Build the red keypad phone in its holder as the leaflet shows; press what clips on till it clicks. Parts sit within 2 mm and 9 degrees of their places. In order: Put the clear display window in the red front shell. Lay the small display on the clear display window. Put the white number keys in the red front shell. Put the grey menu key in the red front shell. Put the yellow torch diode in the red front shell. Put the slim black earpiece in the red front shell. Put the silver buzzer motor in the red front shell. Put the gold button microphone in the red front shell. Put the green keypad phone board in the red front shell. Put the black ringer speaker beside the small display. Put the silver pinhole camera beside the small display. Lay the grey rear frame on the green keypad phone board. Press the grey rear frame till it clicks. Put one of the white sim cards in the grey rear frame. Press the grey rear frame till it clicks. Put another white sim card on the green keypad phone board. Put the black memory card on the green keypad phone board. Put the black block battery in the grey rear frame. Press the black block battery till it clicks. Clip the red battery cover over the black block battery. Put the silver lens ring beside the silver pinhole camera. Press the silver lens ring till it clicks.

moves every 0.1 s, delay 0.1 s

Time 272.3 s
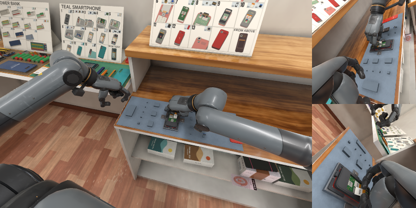C546 R521621352505593536412487545000t517534608i525556609m506544573r487541564e605571263 L458602348499600499414499448025t517482608i527425609m506456575r487460567e382575271

hold
hold
R499502501499502496500e496496506
R498504501498504493500
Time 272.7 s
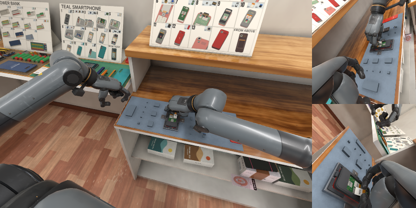C546 R520621352508593536412490546000t517534608i525556609m506544573r487541564e604570264 L458602348499600499414499448025t517482608i527425609m506456575r487460567e381575271

R498504501498503495500
R499503500499501498500
R501501499
R500500498
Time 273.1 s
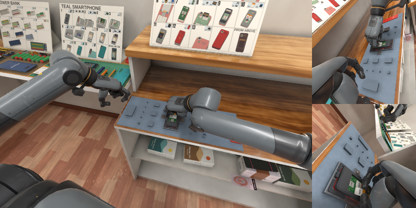C546 R520622352513593534413495549000t517534608i525556609m506544573r487541564e603570265 L458602348499600499414499448025t517482608i527425609m506456575r487460567e382575271

R500500498
hold
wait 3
Ri500501500
Rt500499499i500502500m500500501r500499501
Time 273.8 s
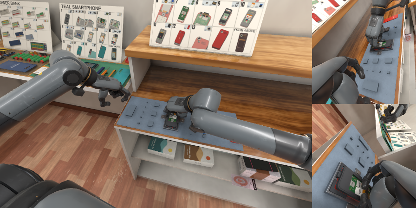C546 R520622351513593534413495549000t517534608i525557609m506544573r487541564e603570265 L458602348499600499414499448025t517482608i527425609m506456575r487460567e382575271

Rt500497499i500505500m500500502r500499502
Rt500496500i500505500r500500502
Rr500500502
hold
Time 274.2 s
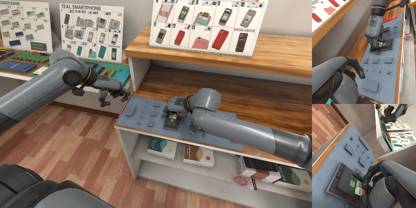C546 R520622351513593534413495549005t517531607i525561609m506544575r487540566e603570265 L458602348499600499414499448025t517482608i527425609m506456575r487460567e382575271

hold
hold
R500495500
R501490499
R508489494495500502500
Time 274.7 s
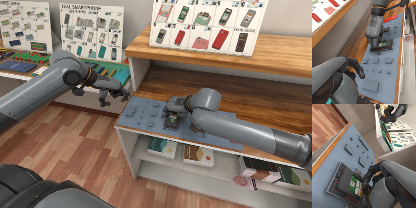C546 R520621351513593534413495549006t517530608i525562609m506544575r487540567e603569265 L458602348499600499414499448025t517482608i527425609m506456575r487460567e382575271

R517491489490500503500t500502500i500498500
R526494483485500505500t501504499r500500499
R531497479482500506500t500502500r500500499
R533500477480500507500t500502499
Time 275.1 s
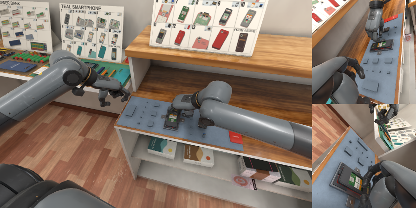C546 R529618345508598518413498549003t517533607i525561609m506544575r487540567e609562260 L458602348499600499414499448025t517482608i527425609m506456575r487460567e382575271

R533501477479500507500t500499500r500500501
R533505477479500507500r500500501
R532507478480500506500t500499501
R528509481483500505500
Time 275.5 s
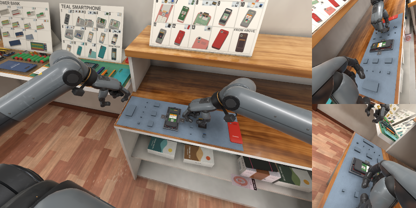C546 R542619334498599489413503549003t517532607i525560609m506544575r487540567e614561254 L458602348499600499414499448025t517482608i527425609m506456575r487460567e382575271

R521509485487500505500
R512510491492500503500
R504510497
R500507499
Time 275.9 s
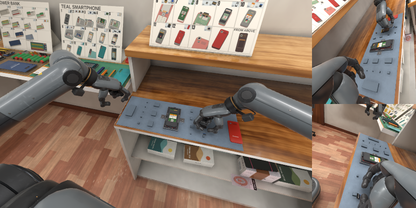C546 R549623328492596474413506548003t517532608i525560609m506544575r487540567e614563252 L458602348499600499414499448025t517482608i527425609m506456575r487460567e381575271

hold
hold
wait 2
R500504500507498500500e504497494
R500507499513496500500e507500488
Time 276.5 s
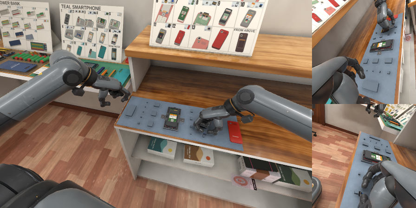C546 R549624328492597475412506548003t517532608i525560609m506544575r487540567e615563252 L458602348499600499414499448025t517482608i527425609m506456575r487460567e382575271

R500507498510497500500
R500506499
hold
hold
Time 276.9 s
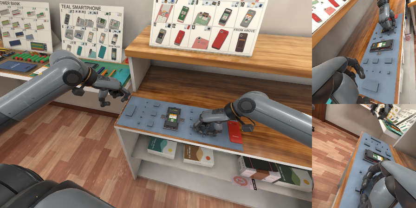C546 R549627329493599486411500545003t517532608i525560609m506544575r487540567e616564249 L458602348499600499414499448025t517482608i527425609m506456575r487460567e381575271

hold
hold
Rt500505500i500496500
hold
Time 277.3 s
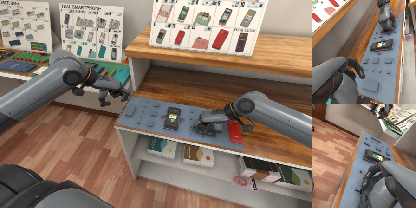C546 R549627329493599486411500545003t517532608i525560609m506544575r487540567e616564249 L458602348499600499414499448025t517482608i527425609m506456575r487460567e382575271

Rt500505500i500495500
Rt500503500i500495500
Rt500499499i500499500r500500499
Ri500500499m500500499r500500498
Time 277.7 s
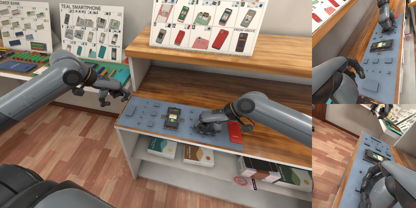C546 R549627329493599486411500545000t517536609i525556610m506544575r487540567e616564249 L458602348499600499414499448025t517482608i527425609m506456575r487460567e382575271

Rm500500498
Rt500502499i500499499
hold
Rr500500499
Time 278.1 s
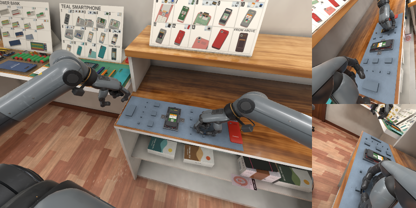C546 R549627329493599486411500545000t517535607i525557609m506544573r487540565e616564249 L458602348499600499414499448025t517482608i527425609m506456575r487460567e382575271

hold
Rt501501500
R500499500
R500498500
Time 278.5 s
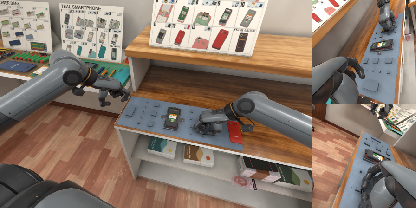C546 R549627329493599486411500545000t517535607i525557609m506544573r487540564e616564249 L458602348499600499414499448025t517482608i527425609m506456575r487460567e382575271

R500496501
R500495501
R500494500
R501495500
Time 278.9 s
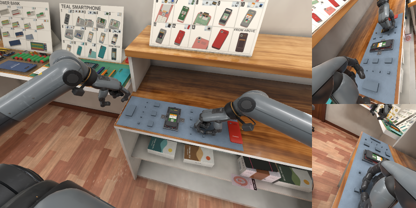C546 R549625329493599486411500545000t518536607i525556608m506544573r487540564e616563249 L458602348499600499414499448025t517482608i527425609m506456575r487460567e382575271

R500497500t500504500i500496501m500500502r500500502
R500499500
Rt500504500i500496500r500500502
R500500500501499500500t500495500i501506500
